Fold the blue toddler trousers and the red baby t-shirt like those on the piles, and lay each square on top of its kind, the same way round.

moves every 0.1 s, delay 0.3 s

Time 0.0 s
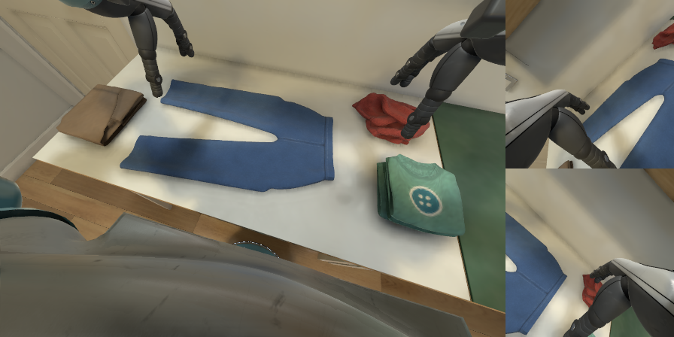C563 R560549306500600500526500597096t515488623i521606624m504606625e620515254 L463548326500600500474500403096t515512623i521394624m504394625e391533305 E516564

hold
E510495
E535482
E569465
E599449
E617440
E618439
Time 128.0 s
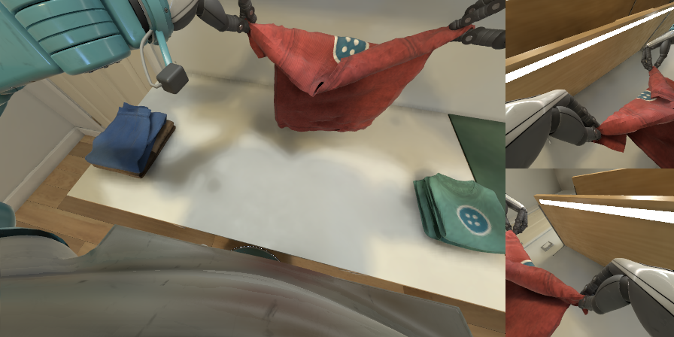C561 R580532332463558573474418551000t515538625i521550626m506550625e634529219 L497532337551566555455576452000t515462625i522450626m506453624e391540301 E512562

R517506512500501500500e500498509 L520504483496502504500
R516506514e500501511 L521505483496502505500
R515506515e499498513 L523506482495503505500
R514505515500500499500e499497513 L524505479495503504500
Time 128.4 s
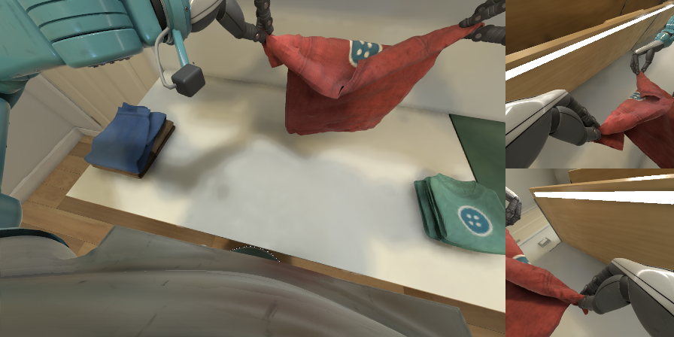C561 R588533336463558573474418551000t515538625i521550626m506550625e633521221 L504533331549572550449570449000t515462625i522450626m506453624e398537307 E512562

R514505515499501499500e499499514 L525504476496503504500
R514506515e499500514 L526505475496504505500
R513507515498500499500e498498515 L526506474496504505500
R512506515e498499514 L527506473496503504500
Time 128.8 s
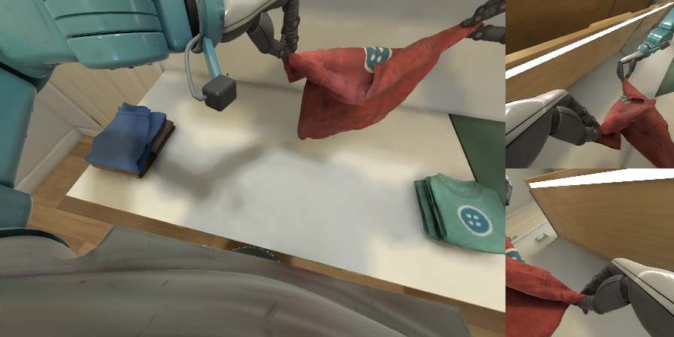C561 R595535342464558573474418552000t515538625i521550626m506550625e632520226 L514535323546578543443563447000t515462625i522450626m506453624e411533314 E512562

R510506514498500499500e498501515 L528506474497503504500
R508505513 L529505475497503504500
R505505512499501499500 L528505476496502504500
R503505511499501499500 L528505478496502504500
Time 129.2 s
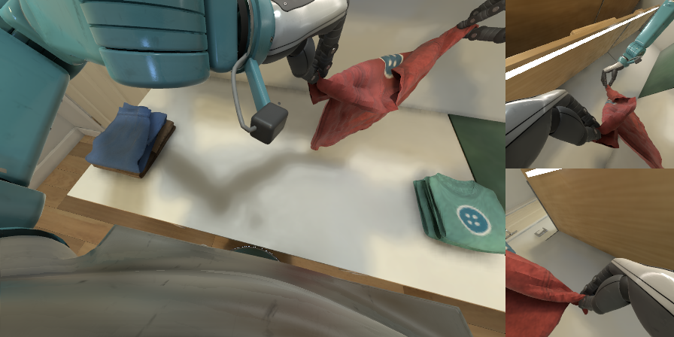C561 R600538349465560572473420554000t515538625i521550626m506550625e632520232 L525538312542583536437556446000t515461625i522450626m506453624e427529319 E512562

R501505510498500499500e498501512 L529504480497502504500
R500504509e498502511 L529504481497501504500
R499504509499499499500e498501510 L527504483498501503500
R498504508499498499500e497500511 L526504484498501503500
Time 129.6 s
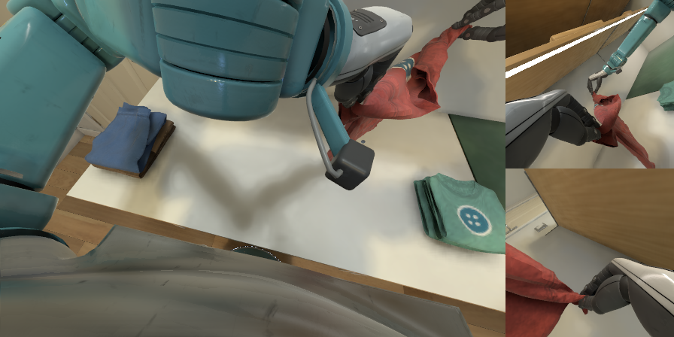C561 R602540354466562571472422555000t515538625i521550626m506550625e630520238 L537540302538587530432549446000t515461625i522450626m506453624e445526319 E512562

R497503508498498500500e497500510 L524503485498501503500e526489491
R497503507e497501509 L523503486498501502500e520480490
R497502506499499499500e498500507 L522502487498501502500e517478489
R496503505499499499500 L520502489498501502500e516479488
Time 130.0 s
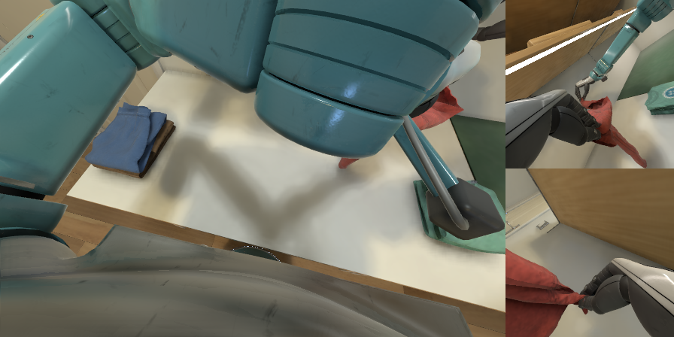C561 R602542358465564569470423556000t515538625i521550626m506550625e629520242 L549542295534590527428543445000t515461625i522450626m506453624e460523317 E512562

R496502504499499499500 L518502490498501502500e513481489
R496503504499499499500 L516502492e510482490
R495501504 L514501492499500501500e511484489
R496501503499499500500 L513502493499500501500e510487489
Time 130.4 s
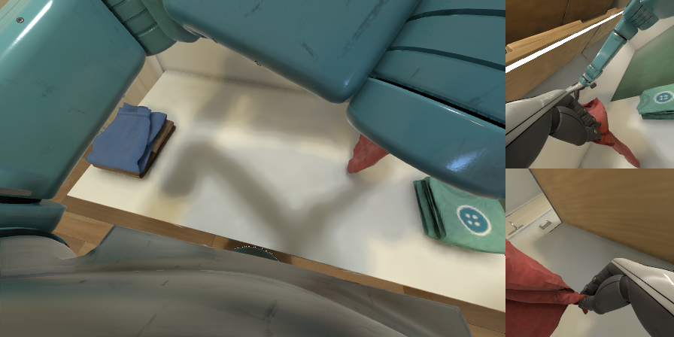C561 R601544360464565567469424557000t515538625i521550626m506550625e628520246 L558544289531592524426539445000t515461625i522450626m506453624e469515312 E512562

R496501502 L512501494499501501500e510492491
R497501502500499500500 L510501495499501501500e507493493
R496502502500498500500 L509501495499500501500e508493492
R497501502 L509500496e507492492
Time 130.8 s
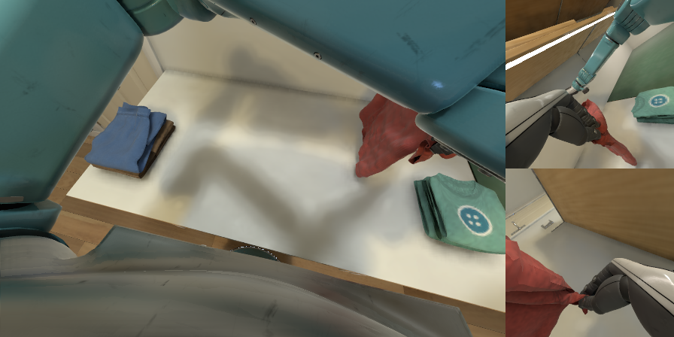C561 R599544362464567565467425558000t515538625i521550626m506550625e627520248 L564544286529593522425536444000t515461625i522450626m506452625e474508307 E512562

R498501501 L506500497e504493494
Le501497498
hold
hold
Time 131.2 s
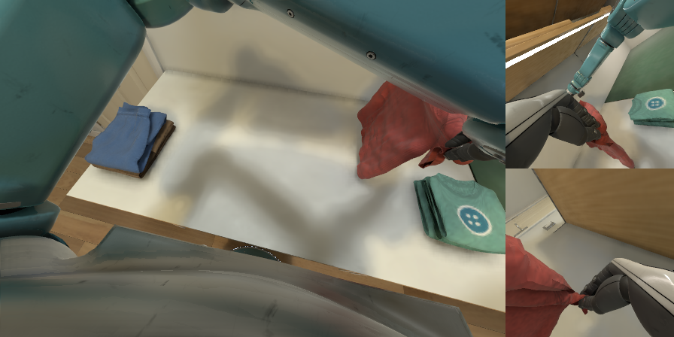C561 R597545362462567564466426557000t515538625i521550626m506550625e627520249 L568545284528594521425534444000t515461625i522450626m506452625e477505304 E512562

L500500500
hold
hold
hold
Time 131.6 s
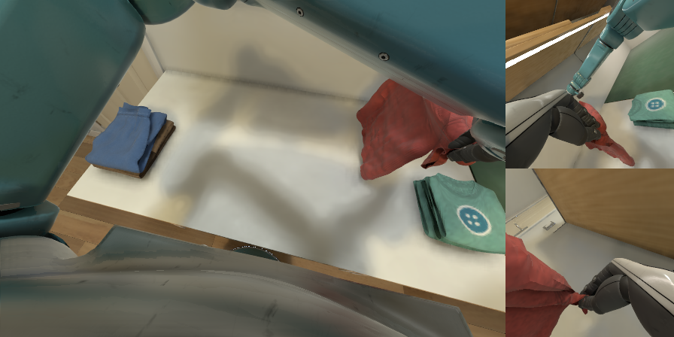C561 R597545362462567564466425557000t515538625i521550626m506550625e627520249 L569545284528594521425535444000t515461625i522450626m506452625e477504303 E512562

hold
hold
hold
hold
hold
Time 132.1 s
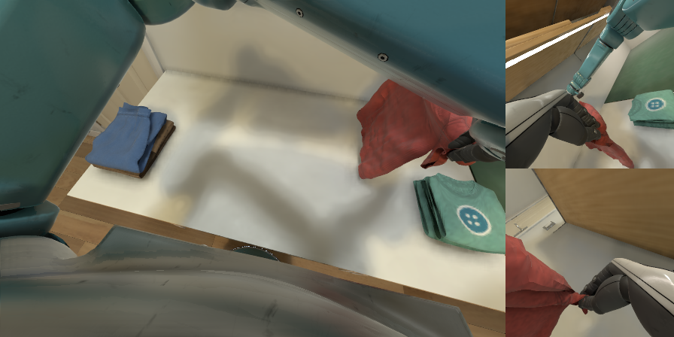C561 R597545362462567564466425557000t515538625i521550626m506550625e627520249 L569545284528594521425535444000t515461625i522450626m506452625e477504303 E512562

R497502501499499499500 L499502500499500501500e499497499
R493504502498499499500 L498504500499499501500e498492497
R491505502498499499500 L497504500499499501500e500493496
R491505502499498499500 L497505499499499501500e500493496
R491506502499498499500 L497505500499498502500e499492496
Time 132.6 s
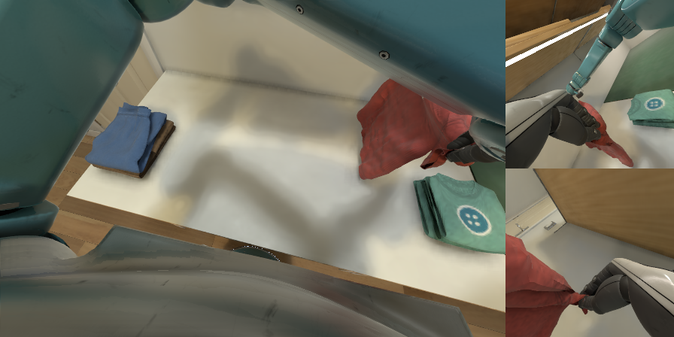C561 R597545363462567564466426558000t515538625i521550626m506550625e626519250 L569545283527594520424534444000t515461625i522450626m506452625e477504303 E512562

R490506503498498499500 L497506500e501493495
R489506503498498499500 L496506500499498501500e500497498
R488506503498498498500 L495507500499498502500e500498499
R487508503498498498500 L495508500498497502500e501501500
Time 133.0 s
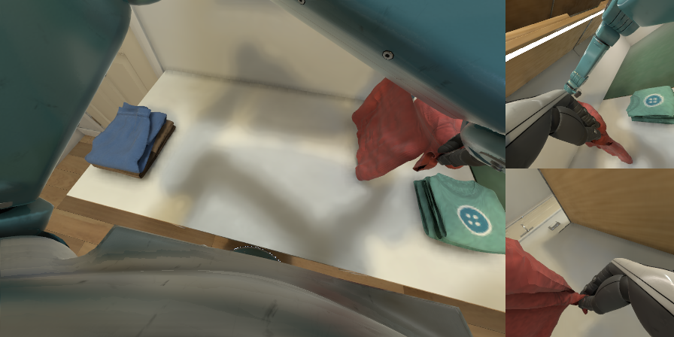C561 R592548363462569561463428559000t515538625i521550626m506550625e625519251 L567548283525595519425531441000t515461625i522450626m506452625e477500302 E512562

R486508504497498498500 L494508500498496502500
R485510504497497498500 L493510500498496502500
R485510504497497498500 L492511501498496503500
R484512504497497498500 L491512501498495503500
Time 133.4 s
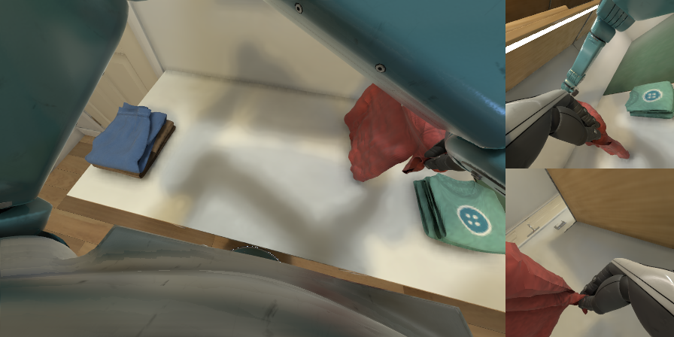C561 R587551365462572558459431560000t515538625i521550626m506550625e624518254 L565551283522596519427529438000t515461625i522450626m506452625e477500301 E512562

R483512504496497498500 L490512502497494503500
R481514504496497497500 L488514502497492503500
R481515505496497496500 L486515503497491503500
R480516505495497496500 L484517503496490503500
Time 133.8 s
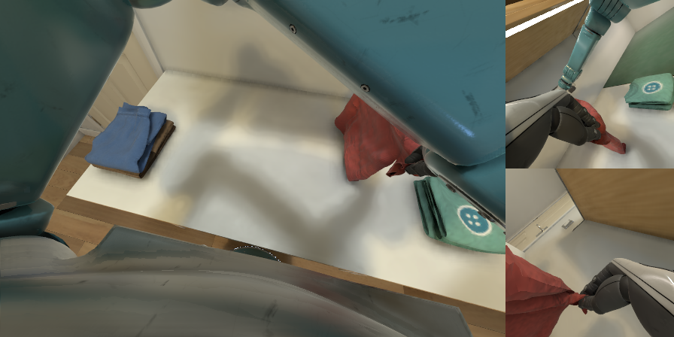C561 R580556366462576553455435561000t515538625i521550626m506550625e621518259 L562556284517597517430524432000t515461625i522450626m506453625e477501301 E512562

R479517505495496497500 L482518504496489504500
R478518504495496496500 L480518504495488504500
R479518504495497496500 L480518503495487503500
R479518505495497495500 L479519504495486503500e499513507
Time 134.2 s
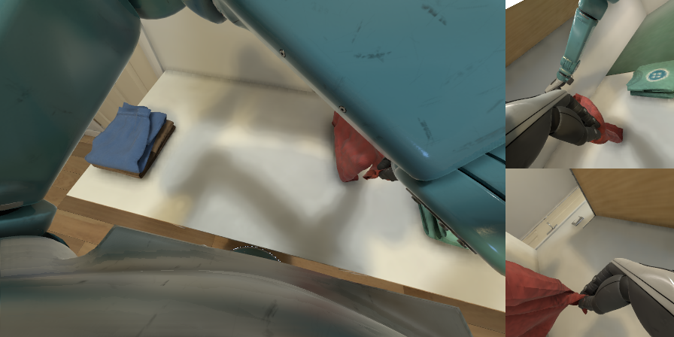C561 R572562368463581545449442563000t515538625i521550626m506550625e617516265 L555562285511598513439517422000t515461625i522450626m506453625e478503302 E512562

R478519505495496495500 L479519505495485503500e499520509
R478519505495496495500 L480519505495485503500
R479518505495497495500e483503516 L481518505495485503500
R480517505495498495500e484505515 L481518505494484502500
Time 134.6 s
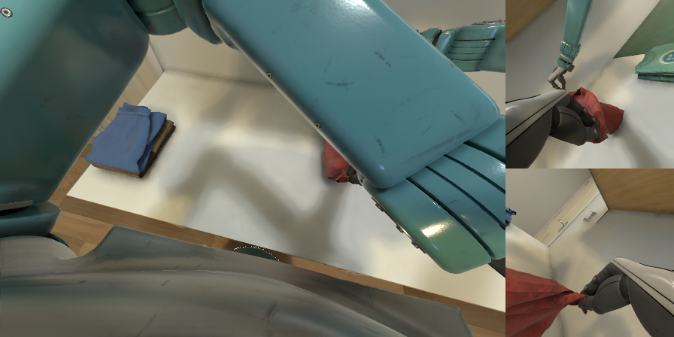C561 R563570369466586537442450564000t515538625i521550626m506550625e611516272 L546570286504600508455509411000t515461625i522450625m506453624e477507305 E512562

R480517505495498495500e483505515 L481518505493483502500
R480515505495497495500e480503515 L481517505494483502500
R481515505495497495500e479504515 L482516505494483501500
R482516505495498495500e480506514 L482516505494483501500
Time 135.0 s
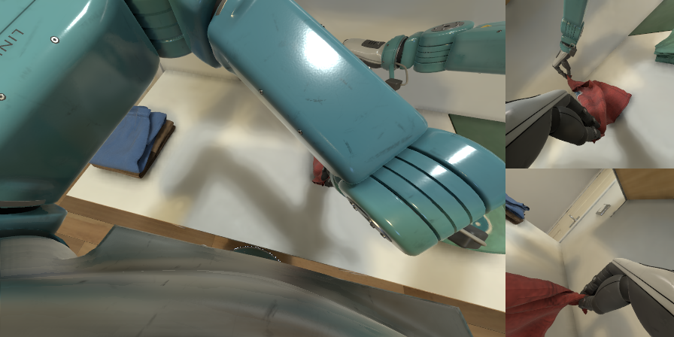C561 R554578371472591529436459565000t515538625i521550626m506550625e603517279 L538578288500600500477500403000t515461625i522450626m506453624e476514308 E512562

R483516504495498495500e481507513 L483516505495483500500
R483514504496498495500e482507511 L484514504496484500500e492519508
R484514504496498495500e482508510 L485514503496485500500
R485513504497498496500e484509509 L485513504497485500500
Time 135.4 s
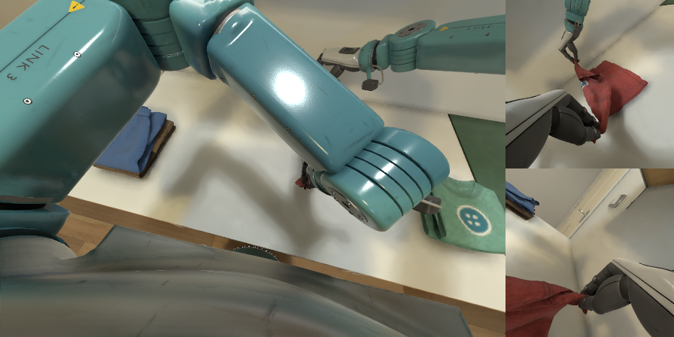C561 R547585373477595521431469565000t515538625i521550626m506550625e595519285 L530585290500600491502491400000t515461625i522450626m506453624e474519311 E512562

R486512503497499497500e485509508 L486512503498486500500
R487511502497499497500e486509507 L487512502499486500500e493519505
R488510503497499497500e487510506 L488511502499487500500e493525504
R489510503498499497500 L489510502499488500500e493521504
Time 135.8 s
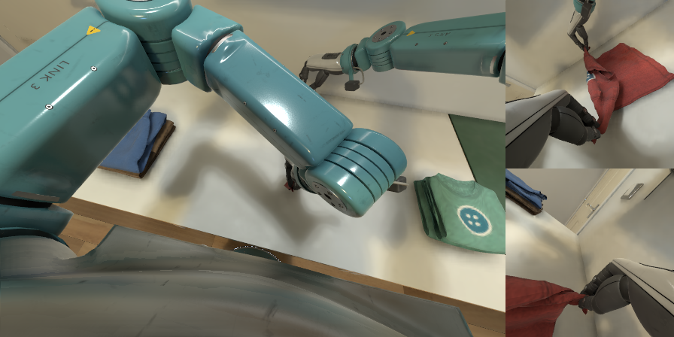C561 R540591374483597516427477564000t515538625i521550626m506550625e587522289 L523591291503599486524486404000t515460625i522450626m506453624e470526313 E512562

R490509502498499497500 L490509502499489500500
R491508502 L491508502500490500500
R492507502499499498500 L492507501500491500500
R493507501498499498500e491509503 L493507501500492499500
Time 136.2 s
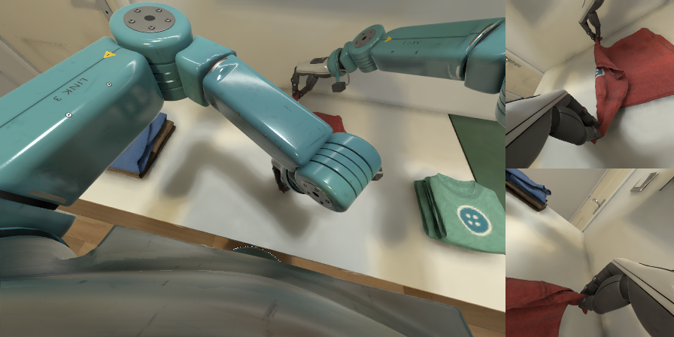C561 R535596375487598511425483564000t515538625i521550626m506550625e581526292 L519595292506599485541484410000t515460625i522450626m506453624e467534315 E512562

R493506501e493509502 L493506501499492499500
R494506501499500499500e494507502 L494506501499493500500
R495505501499500498500e493506502 L494506500500493500500e499497501
R495505501e494506502 L495505500500494500500e500493501
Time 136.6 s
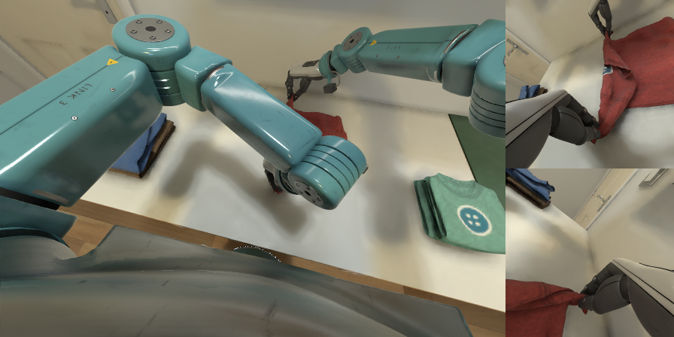C561 R532599375490599509424486564000t515538625i521550626m506550625e577529294 L515599293509599486552483416000t515460625i522450626m506453624e465537316 E512562

R495503501499500499500e494506501 L495503501500494500500e500492501
R495504500 L496503501500495500500e500494500
R496504501499500499500 L496503501500495500500e500494500
Le500496500
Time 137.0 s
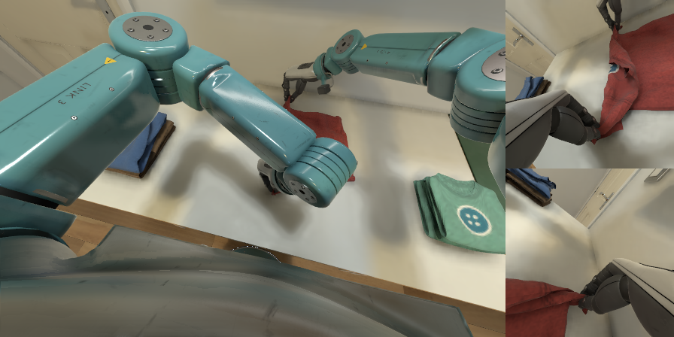C561 R530601376491599508424488564000t515538625i521550626m506550625e574532294 L513601293510598486560483422000t515460625i522450626m506453624e464537316 E512562

L499501500
hold
hold
hold
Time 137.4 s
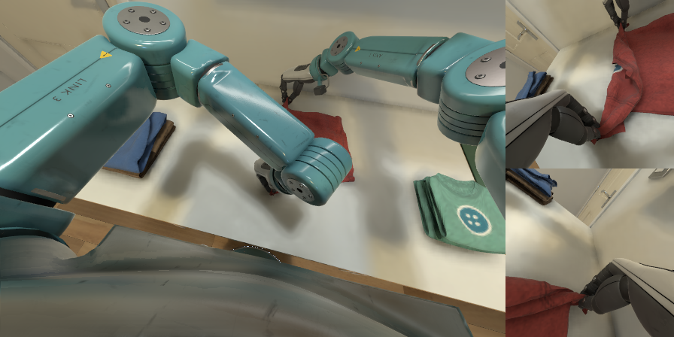C561 R529602376493600506424490564000t515538625i521550626m506550625e572534295 L512602293511599487564483425000t515460625i522450626m506453624e464535316 E512562

R499501500 L499501500t504465483i496524488m500509495
R498501500500499500500t503525489i498486494m499498497 L497501501t503477489i498513494m499500498
R497502500t501500497i500509500m498512500e501506499 L496502501t501502498i499491501m500484502
R497502500501499501500t500483499i500521500m499523501 L496502501501500501500t500520500i500477501m501474502
R497503500t501479500i501521500m500522501 L496502500t500523500i497476500m501480501
R496502500t500481500i500518499m500514500 L495502500i498482499m500485500
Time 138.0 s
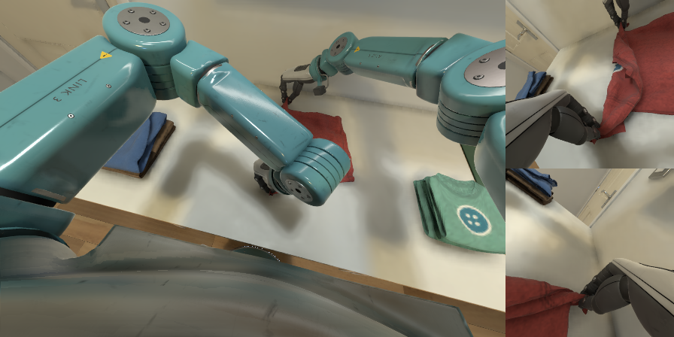C561 R528602376492600507423490563000t515538625i521551626m505550625e571534295 L511602293511599487564483425000t515460625i523451625m503454624e463535316 E512562

R495503500500499501500t500492500i500507499 L494503501t500507500i499493499m500494500
R496504500t500498500 L494503501501500500500
R496504500501499501500t500501500 L494503501501500501500e496506501
R496502501t500501500 L494503501e495510501
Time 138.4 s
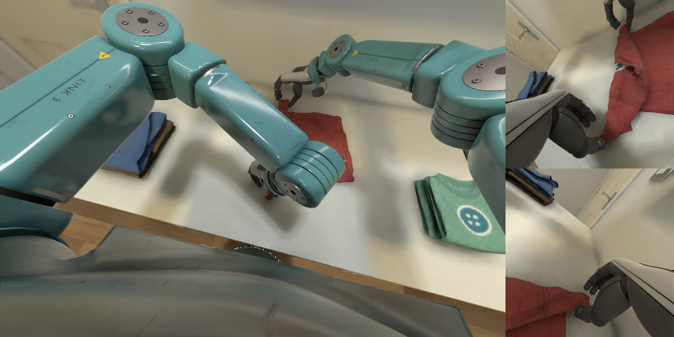C561 R527603376491599507423489563038t515520624i521573626m504573625e572536295 L509603293510599488564484425037t515480624i521427626m504429625e463535317 E512562

R496502501 L495503501e495510501
R497502500500499500500 L496502500e496507501
R497502500 L496502500501500501500e497506500
R498502500 L497502500e498505500
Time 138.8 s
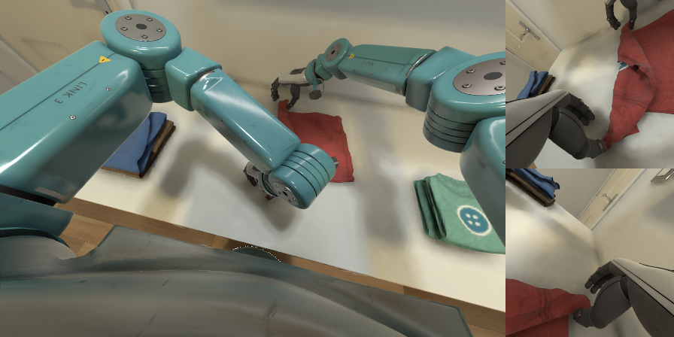C561 R525605376490599508422487561041t515519624i521575625m504575625e571538295 L507604294510599489564485425041t515481625i521425625m504426625e461537317 E512562

L498501500
hold
R500499500501500501500
hold
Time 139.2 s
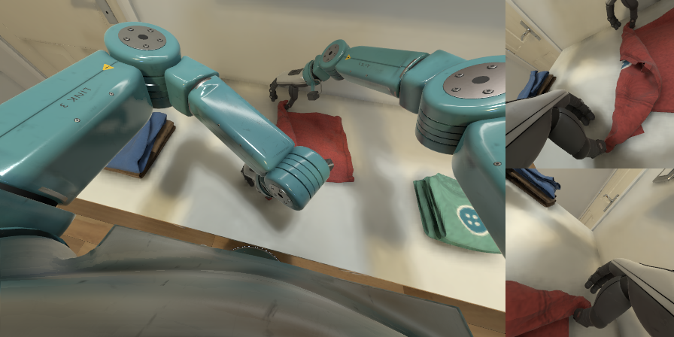C561 R524606376490599508422487561041t515519624i521575625m504575625e569539295 L505605294509599490564486425041t515481625i521425625m504426625e459540317 E512562

R500500500500500500500
hold
hold
R500493498 L497492502500502500500e498487501
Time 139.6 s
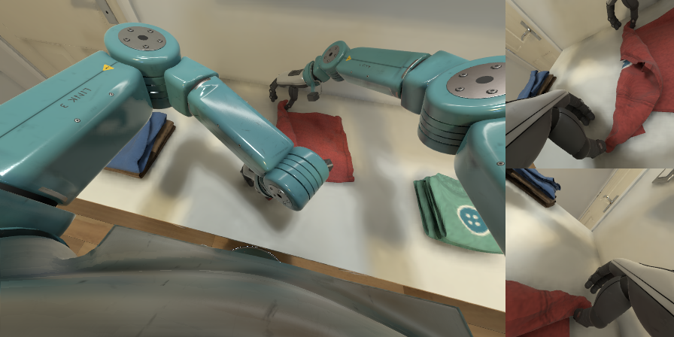C561 R524606376489599509422486561041t515519624i521575625m504575625e570539295 L505605294509599490564486425041t515481625i521425625m504426625e459540317 E512562

R500486497501501501500 L494483503501503501500e497473502
R502482496 L493478504502504501500e495465502
R502483495501501502500 L493478504501505501500e494466500
R502483495501501502500 L493480505501506501500e493471499
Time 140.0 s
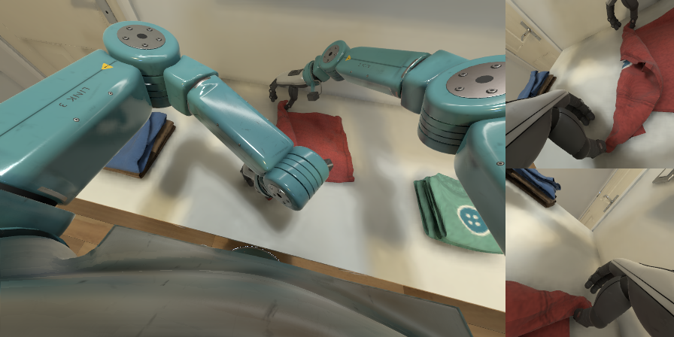C561 R524605376489599508422487561041t515519624i521575625m504575625e570538295 L504604294509599489564486424041t515481625i521425625m504426625e459538318 E512562

R503483495501502501500 L492482506501507501500e491472498
R504484493 L492485506501508501500e489474498
R504485492500501500500 L492487507500508501500e486480499
R505486491500502501500 L492489508500509500500e482485500
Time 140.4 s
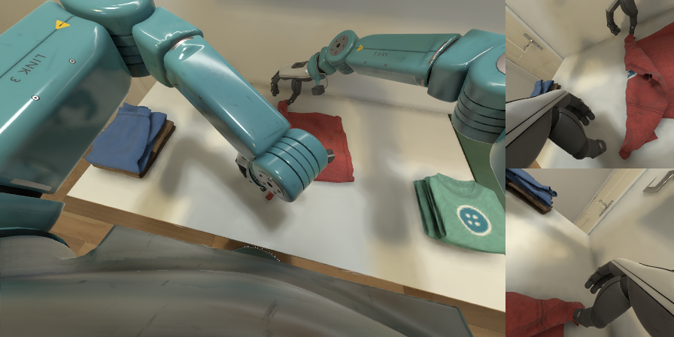C561 R524597374487599510423484562041t515519624i521575625m504575625e576531294 L501595296507599491558489419041t515481625i521425625m504426625e457525318 E512562

R507487490 L491489509500511500500e479488500
R509485489500502500500 L491488510501512500500e477490500
R511486487 L491488510501513500500
R513487486499502500500 L490489511500514500500
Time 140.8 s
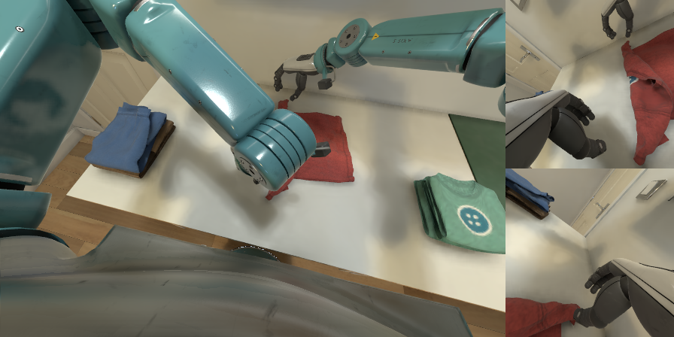C561 R526591371487599511425483564041t515519624i521575625m504575625e581523292 L498589299505599491548490413041t515481625i521425625m504426625e451516317 E512562

R515487485499502500500 L490490512500515501500
R516487484499502499500 L491490512501516501500
R518488483499502499500 L492491512501516500500
R519489482 L492492513500517500500
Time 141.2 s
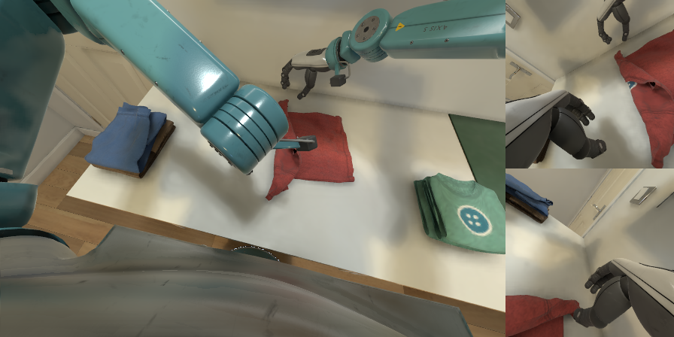C561 R531585365487599511427483566041t515519624i521575625m504575625e587515287 L494585303503600491530490405041t515481625i521425625m504426625e440512317 E512562

R520490482499502499500 L492493514500517500500
R521491482 L493494513500517500500
R521492482499502499500 L494495513500517500500
R521494482498501499500 L495496512500516500500
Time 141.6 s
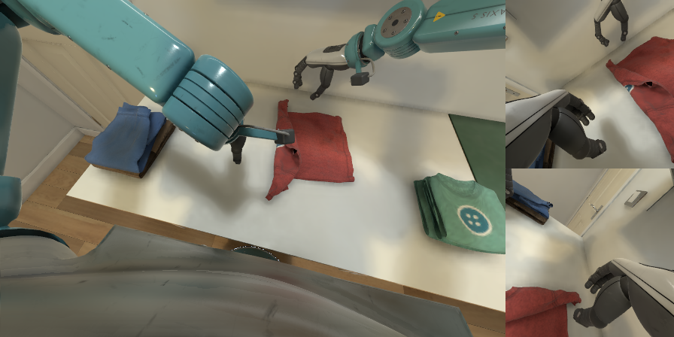C561 R537580359488599511428484568041t515519624i521575625m504575625e594507281 L490581308501600491510491401041t515481625i521425625m504426625e427510315 E512562

R520495483498501498500 L495497512500516500500
R520497484498501498500 L496497511500515500500
R519497484498501499500 L496498511500514500500
R519498485498501499500 L497499510500513500500
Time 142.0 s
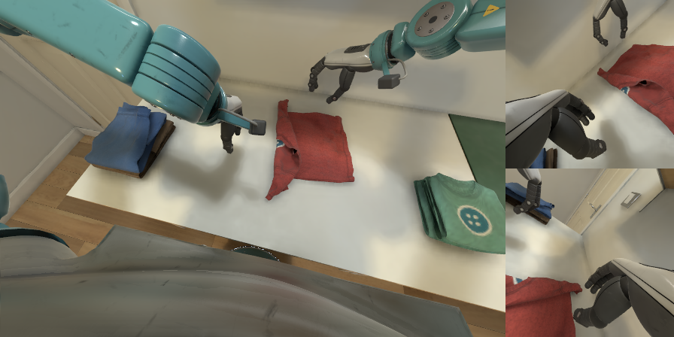C561 R547576351490599510430486570041t515519624i521575625m504575625e600501274 L487578314498600491482491402041t515481625i521425625m504426625e414512312 E512562

R518498486498501498500 L497499509500513500500
R516499487 L498499509500513500500
R515499488499501499500 L498500509500511500500
R510500492499501499500 L499500505500507500500
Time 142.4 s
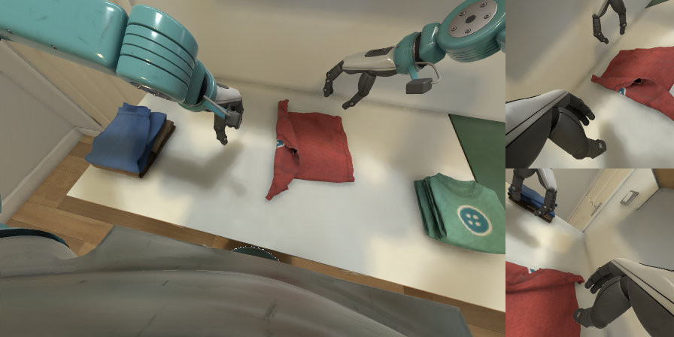C561 R556575344492599508431489571041t515519624i521575625m504575625e606498267 L485577318496600492462491408041t515481625i521425625m504426625e405514309 E512562

R504500497
hold
hold
L503500500500503500500t500502500i500498500m500498500
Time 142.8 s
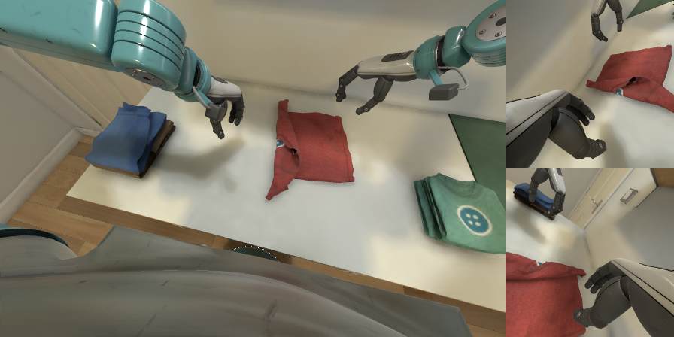C561 R562575339494600507432491572041t515519624i521575625m504575625e609496262 L484577322495600492448491415041t515481625i521425625m504426625e401516307 E512562

L507500501501506499500
L509501501501508499500t500501500i500499500
L510502500500508500500
L511502500500509500500
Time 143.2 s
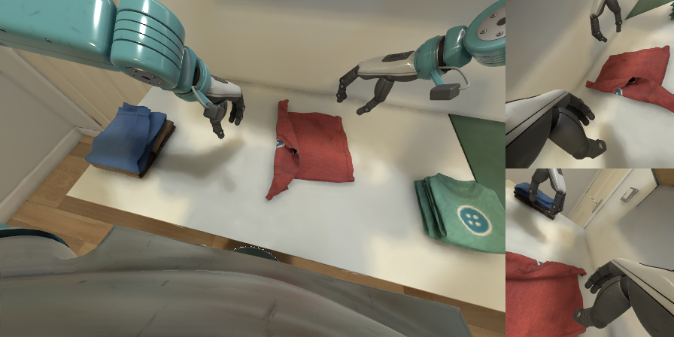C561 R562575339494600506432492572041t515519624i521575625m504575625e609496262 L485577322495600493447491416041t515482625i521425625m504425625e401516307 E512562

L512502501501510499500
L514503501501510499500
L516504501501511499500
L518506500501512499500
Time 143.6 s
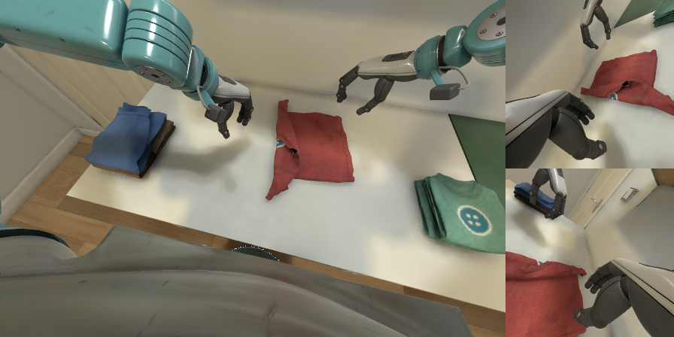C561 R562575339494600506432492572041t515519624i521575625m504575625e608496262 L489578322495600494437492423044t515483625i521424625m504424626e403517308 E512562

L519507500501513499500
L521507500501513498500e515503507
L522508500501513498500e515503507
L523509500501513498500e518506508
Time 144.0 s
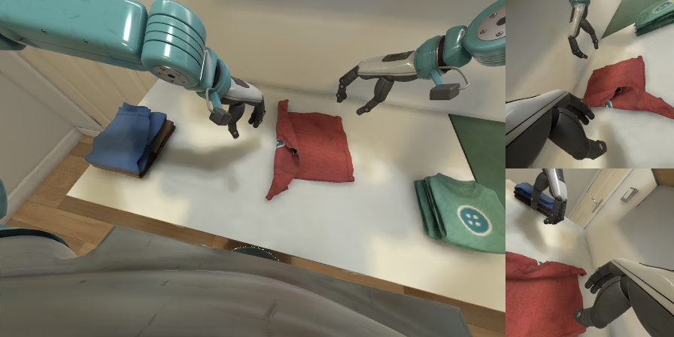C561 R562575339494600506432492572041t515519624i521575625m504575625e608496262 L496580322495600496425494434044t515483625i521424625m504424626e407519310 E512562

L524510499501514498500e518507508
L524511499500513498500
L523510500501512498500
L522510500501512498500
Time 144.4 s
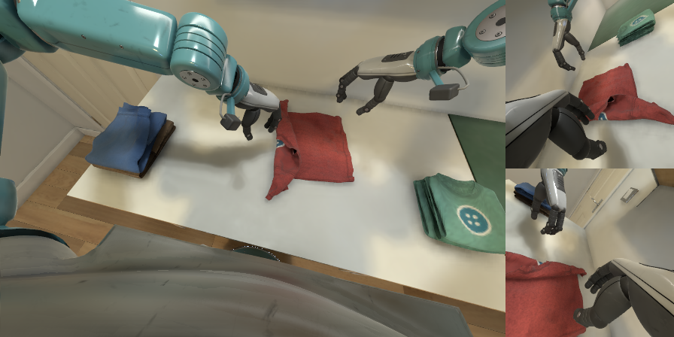C561 R562575339494600506432492572041t515519624i521575625m504575625e608496262 L505583323497600499414497450044t515483625i521424625m504424626e413520314 E512562

L522510500501511498500
L521511499500510498500
L520511499500509498500
L519512499500508498500
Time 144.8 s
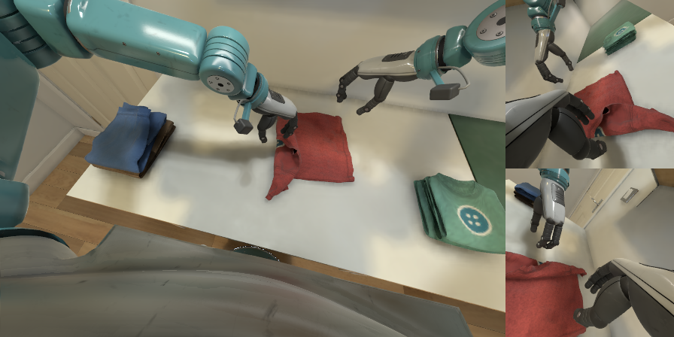C561 R562575339494600506432492572041t515519624i521575625m504575625e608496262 L515587323499600500406499467044t515483625i521424625m504424626e421524317 E512562

L518513499501507498500
L517513499501507498500e516507502
L515512499500506499500
L509507499500504499500
